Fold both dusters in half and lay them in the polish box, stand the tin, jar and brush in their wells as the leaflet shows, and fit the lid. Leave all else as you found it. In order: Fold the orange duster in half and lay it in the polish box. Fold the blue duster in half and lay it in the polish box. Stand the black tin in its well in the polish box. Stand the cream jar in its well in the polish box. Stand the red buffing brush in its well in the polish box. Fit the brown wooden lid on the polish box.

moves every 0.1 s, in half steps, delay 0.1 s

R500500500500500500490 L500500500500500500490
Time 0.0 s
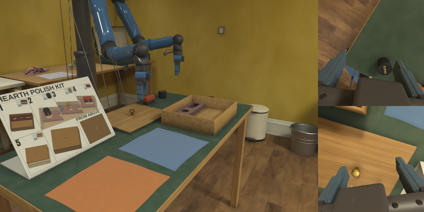C517 R479581557500600500485500401094e428528618 L532577691500600500486500401094e462523729

R503498509498498499500 L503498503500504500500
R508494521499494497467 L506496506500510500467
R514490542497488495500 L515494513500518500500
R523486566494482492462 L524492518500528500468
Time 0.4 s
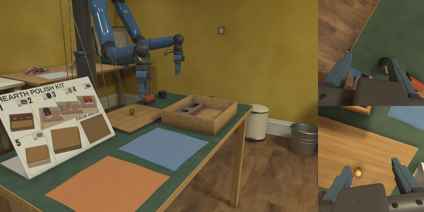C517 R481580560501600499489499401072e428529620 L533576692500600500480500402066e462523729

R531482587493476489500 L532490525500538500500
R536478604493472489486 L537486529500546500489
R538478611494470487500 L538486531500550500500
R540478613494470486500 L540486532500550500500
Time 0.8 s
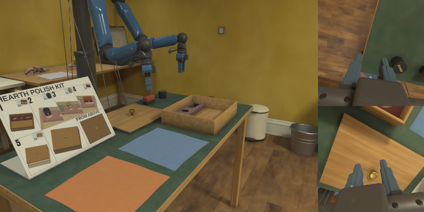C517 R488576580510599494508494401036e422533631 L540574697500600500451500413036e467521730

R540476613494470486500 L539486529500550500500
R540476613496468486500 L541484530501550498500
R538480604496470486500 L537486529501546498500
R534482593498476487500 L532488525500540500500
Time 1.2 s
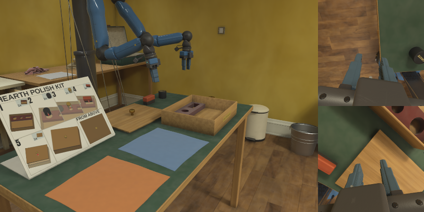C517 R497571605522597493530487406036e414534640 L549571704500600500422500438036e474517731

R526486571499482489500 L524492518500532500500
R518490548500486494500 L517494512500522500500
R509494526501492496500 L509496505500512500500
hold
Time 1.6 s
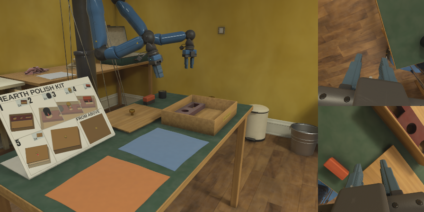C517 R502568619529596495541483410036e411534642 L554569708500600500410500456036e478514732

R500500500
hold
L499500502
B500501499
B500504496
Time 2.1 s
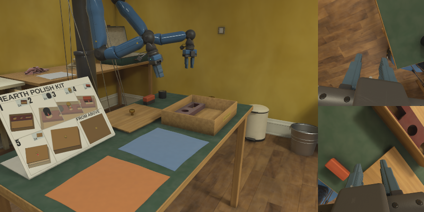C517 R502568620529596496541483410036e411534643 L554569708500600500410500456036e478513732

B501508492
B501512488
B501516484
B502520480
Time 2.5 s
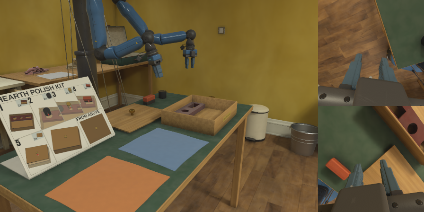C517 R501568620529596495539483409036e410534645 L555569707500600500409500458036e480513733

B503524476
B503527473
B503531469
B503534465
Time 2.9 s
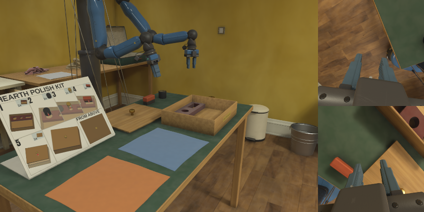C517 R497568623529596493532483407036e409534654 L558569706500600500406500465036e485513737

B504537462
B504540459
B505544456
B505547453
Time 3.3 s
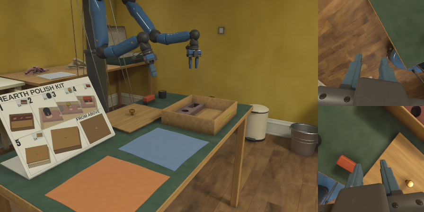C517 R492568627528595490521483404036e408534669 L562569702500600500403500476036e493513743

B506550450
B507552447
B507555444
B507557442
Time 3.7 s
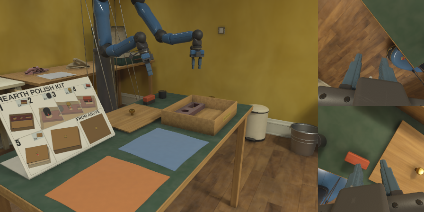C517 R486568635526595485506483402036e409534689 L567569698500600500400500492036e505513748

B507559440
B508561438
B508563436
B509564434
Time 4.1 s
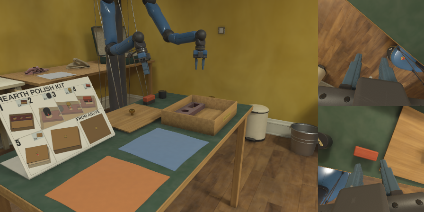C517 R480568644523595481488483402036e415534712 L571569691500600500401500510036e520513752

B509565433
B509567432
B509568431
B509568431
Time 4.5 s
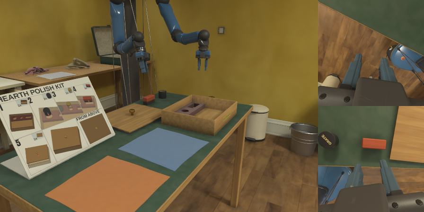C517 R476568656518595477468483407036e426534736 L575569683500600500405500531036e538513753

B509568431
B510569430
B510570429
B509569430
